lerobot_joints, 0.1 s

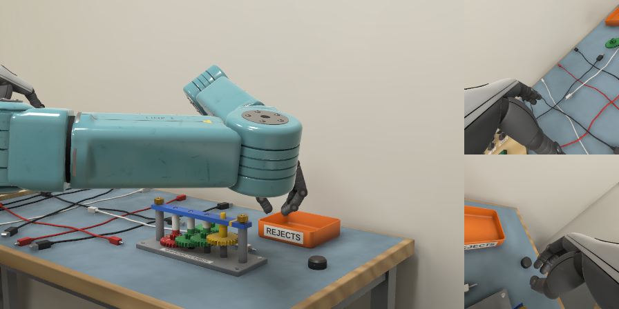R joints 95 43 -75 103 51 -114 106, 569 -285 106, 2 1 -100, 53 -85 0, 14, tips 16 35 122, 23 64 124, 6 64 124. L joints 80 63 -33 129 73 -105 52, 459 293 205, 0 0 -100, -100 0 0, 96, tips 15 12 123, 21 -106 124, 4 -106 125. Torso joints 222. Base. Camera -269 -860 375, 77 61 -17, 62 -78 -1
{"right_j1.pos": 95.0, "right_j2.pos": 42.9, "right_j3.pos": -75.1, "right_j4.pos": 102.9, "right_j5.pos": 50.7, "right_j6.pos": -114.1, "right_j7.pos": 105.6, "right_grip.pos": 14, "right_thumb_x.pos": 15.8, "right_thumb_y.pos": 35.2, "right_thumb_z.pos": 122.2, "right_index_x.pos": 23.1, "right_index_y.pos": 63.6, "right_index_z.pos": 124.3, "right_middle_x.pos": 6.5, "right_middle_y.pos": 64.0, "right_middle_z.pos": 123.7, "left_j1.pos": 79.9, "left_j2.pos": 63.3, "left_j3.pos": -33.2, "left_j4.pos": 129.3, "left_j5.pos": 72.7, "left_j6.pos": -104.9, "left_j7.pos": 51.5, "left_grip.pos": 100, "left_thumb_x.pos": 15.2, "left_thumb_y.pos": 12.0, "left_thumb_z.pos": 123.1, "left_index_x.pos": 21.2, "left_index_y.pos": -105.7, "left_index_z.pos": 124.2, "left_middle_x.pos": 4.1, "left_middle_y.pos": -106.2, "left_middle_z.pos": 125.3, "t1.pos": 221.8, "forward.pos": 0.0, "left.pos": 0.0, "turn_left.pos": 0.0}

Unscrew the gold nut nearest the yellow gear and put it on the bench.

{"right_j1.pos": 110.3, "right_j2.pos": 37.6, "right_j3.pos": -92.5, "right_j4.pos": 98.6, "right_j5.pos": 68.1, "right_j6.pos": -115.6, "right_j7.pos": 126.7, "right_grip.pos": 29, "right_thumb_x.pos": 14.7, "right_thumb_y.pos": 24.9, "right_thumb_z.pos": 124.6, "right_index_x.pos": 23.3, "right_index_y.pos": 67.8, "right_index_z.pos": 125.1, "right_middle_x.pos": 6.5, "right_middle_y.pos": 68.8, "right_middle_z.pos": 125.0, "left_j1.pos": 79.7, "left_j2.pos": 63.4, "left_j3.pos": -33.1, "left_j4.pos": 129.3, "left_j5.pos": 72.6, "left_j6.pos": -104.7, "left_j7.pos": 51.5, "left_grip.pos": 100, "left_thumb_x.pos": 15.2, "left_thumb_y.pos": 12.0, "left_thumb_z.pos": 123.1, "left_index_x.pos": 21.2, "left_index_y.pos": -105.7, "left_index_z.pos": 124.2, "left_middle_x.pos": 4.1, "left_middle_y.pos": -106.2, "left_middle_z.pos": 125.3, "t1.pos": 222.6, "forward.pos": -0.1, "left.pos": 0.0, "turn_left.pos": 0.0}
